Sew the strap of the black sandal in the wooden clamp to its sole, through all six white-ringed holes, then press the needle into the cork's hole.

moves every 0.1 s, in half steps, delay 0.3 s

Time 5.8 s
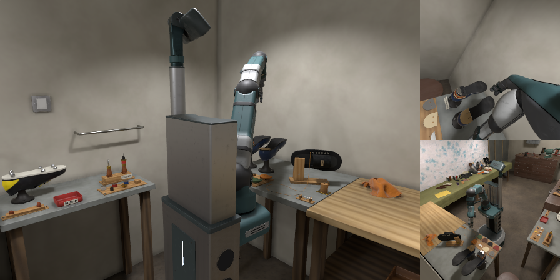C511 R565520618500600500530500595096t515488623i521606624m504606625e536507513

hold
B500500502
B500500506
B500500512
B500500519
B500500526
B500500532
R497500501 B500500538
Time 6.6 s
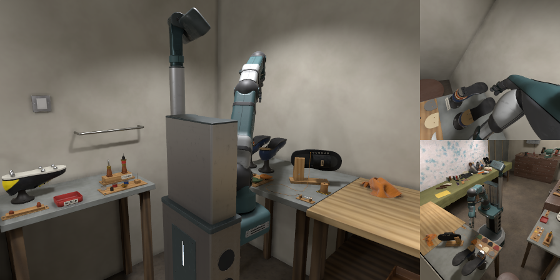C511 R562520619500600500528500596096t515488623i521606624m504606625e535507514

B500500543
B500500549
B500500554
B500500559
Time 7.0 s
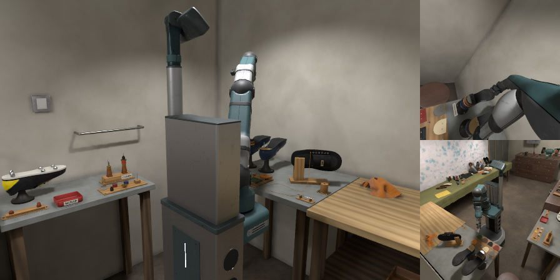C511 R546520623500600500519500598096t515488623i521606624m504606625e529507516

B500500563
B500500568
R498500499 B500500573
B500500576
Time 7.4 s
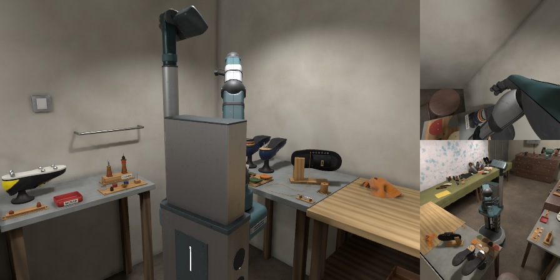C511 R520520627500600500503500600096t515488623i521606624m504606625e519507519

B500500579
R500498500 B500500582
B500500585
B500500587
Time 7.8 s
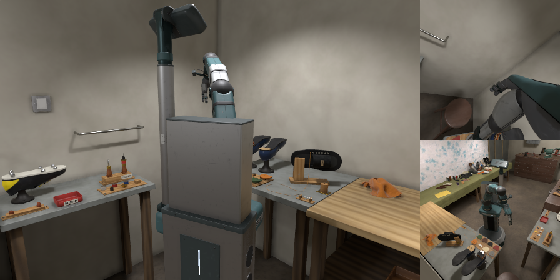C511 R484520625500600500482500598096t515488623i521606624m504606625e506507519

B500500588
B500500590
R498500499 B500500591
B500500591
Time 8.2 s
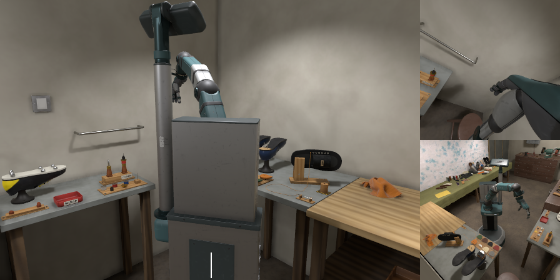C511 R445520614500600500459500591096t515488623i521606624m504606625e492507516

B500500591
B500500590
B500500589
B500500587
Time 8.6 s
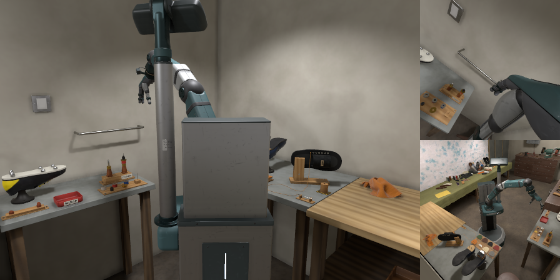C511 R407520592500600500437500578096t515488623i521606624m504606625e477507510

B500500586
B500500583
B500500579
B500500576
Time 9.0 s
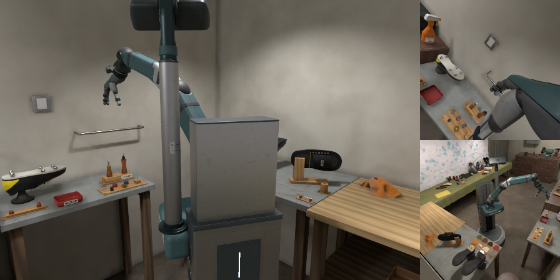C511 R377520562500600500419500559096t515488623i521606624m504606625e466507500

B500500573
R502500501 B500500569
B500500564
B500500559
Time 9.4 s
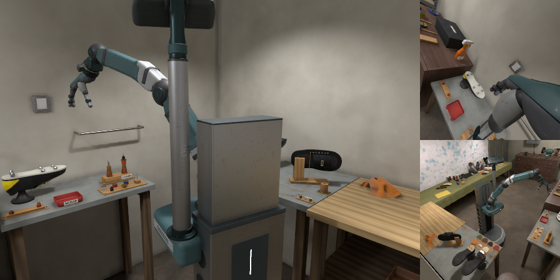C511 R357520529500600500408500540096t515488623i521606624m504606625e458507489

B500500554
B500500548
B500500543
B500500537
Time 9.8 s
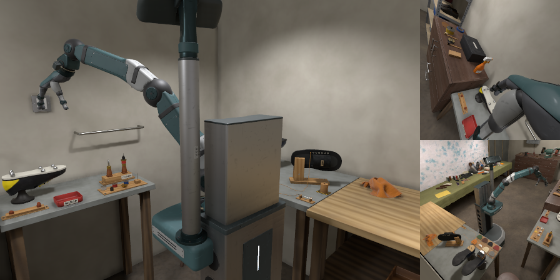C511 R347520501500600500403500523096t515488623i521606624m504606625e454507480

B500500532
R502498501 B500500526
R501500503 B500500519
B500500512
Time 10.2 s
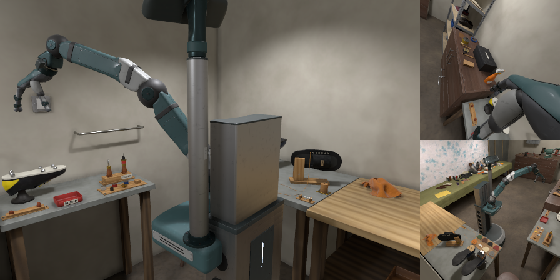C511 R344520481500600500401500511096t515488623i521606624m504606625e452507473

R499500502 B500500506
B506500502
B519500500
B536500499
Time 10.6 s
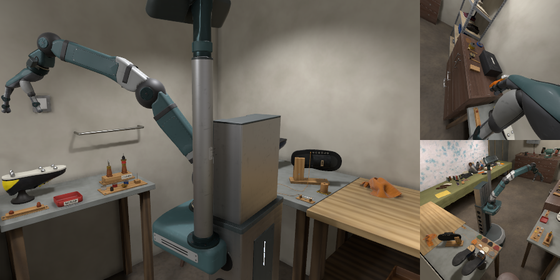C511 R343520473500600500400500506096t515488623i521606624m504606625e451507471

B549500499
B555500499
B553500500
B544500500
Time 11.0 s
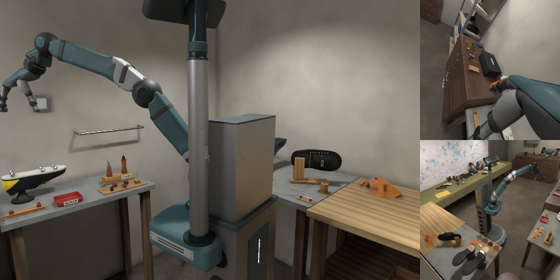C511 R335520479500600500400500506096t515488623i521606624m504606625e441507479

B529500500
B513500499
B503500496
B501500490
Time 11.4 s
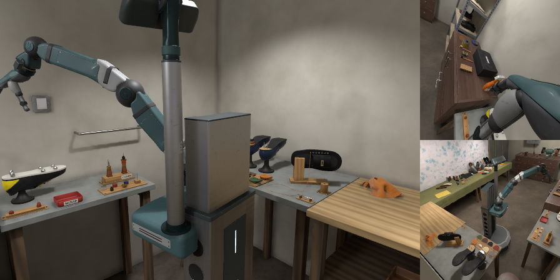C511 R319520492500600500400500506096t515488623i521606624m504606625e427507490

R501500503 B504500482
B507500474
R501500503 B509500466
B510500459
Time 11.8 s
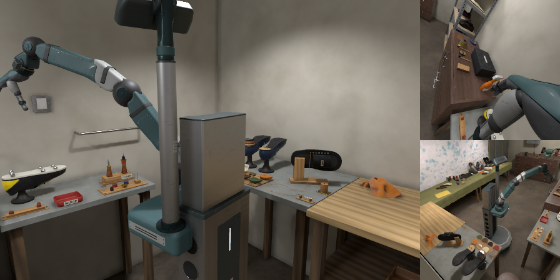C511 R318520495500600500400500508096t515488623i521606624m504606625e426507492

R501500503 B511499453
B513499447
B515499442
B517499437
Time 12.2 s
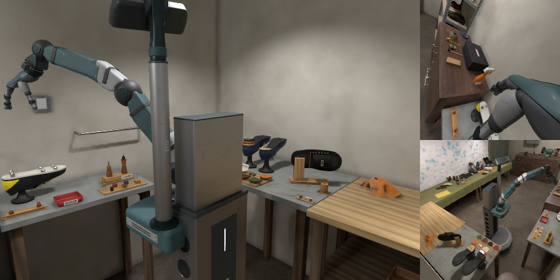C511 R318520515500600500402500518096t515488623i521606624m504606625e425507501

B518499431
R501500503 B518499426
B519499423
B520498419
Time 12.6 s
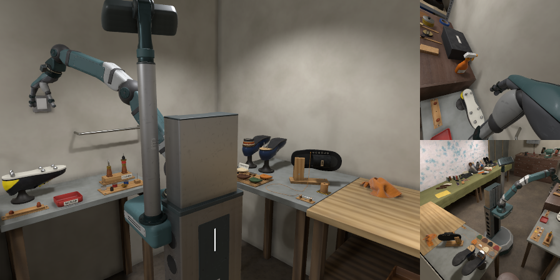C511 R322520548500600500406500534096t515488623i521606624m504606625e425507517

B522498416
B522498414
B522498414
R503498499 B522498412
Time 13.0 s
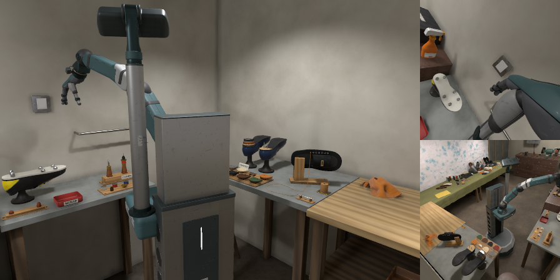C511 R336520589500600500416500555096t515488623i521606624m504606625e430507535

B523498412
B523498412
B522498412
B521498414
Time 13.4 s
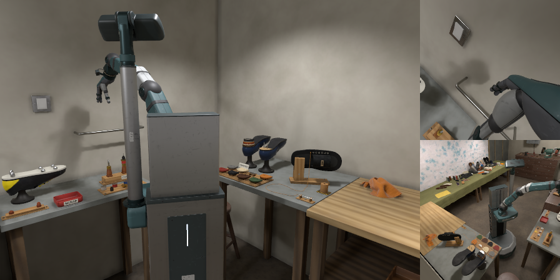C511 R362520629500600500433500574096t515488623i521606624m504606625e439507554

B521498417
B521498420
B520498423
B519498426
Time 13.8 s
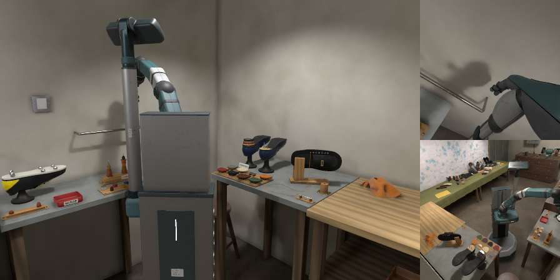C511 R397520662500600500453500588096t515488623i521606624m504606625e453507569

B517498431
R500500500 B516498436
B515499442
B514499448
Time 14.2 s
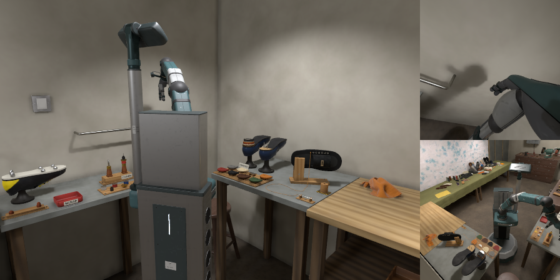C511 R434520683500600500474500596096t515488623i521606624m504606625e468507580

R500500500 B511499454
B509499460
B508499466
B507499474
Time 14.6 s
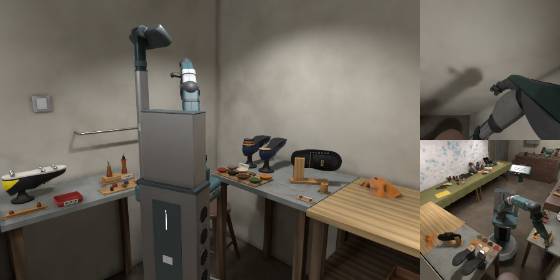C511 R463520693500600500490500599096t515488623i521606624m504606625e479507585

R500500500 B505499481
B503499489
R497498498
hold
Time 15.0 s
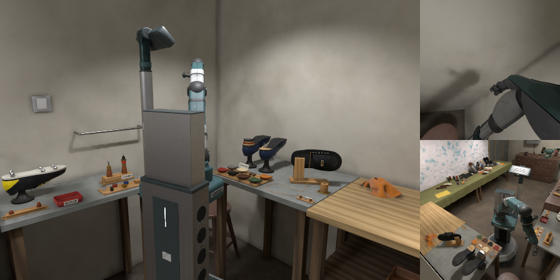C511 R480520696500600500499500600096t515488623i521606624m504606625e485507587

hold
hold
hold
hold
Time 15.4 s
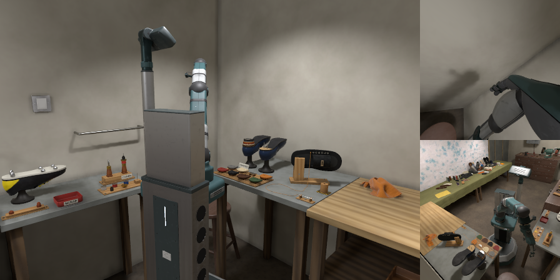C511 R481520696500600500500500600096t515488623i521606624m504606625e486507587

B500500500
Rm500497500
Ri498500500m500480498
Ri496500500m500453483
Ri495500500m502445459
Rm502463455
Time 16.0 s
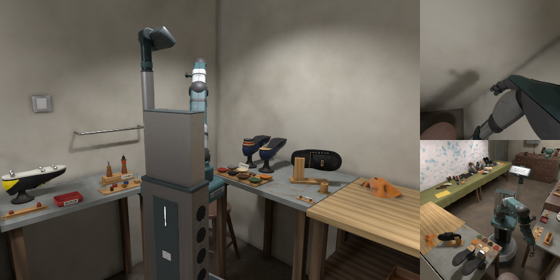C511 R481520696500600500500500600096t515488623i521606624m504599625e486507587

Ri498500500m502486469
hold
Rm500499496
Rt500502501i500498501
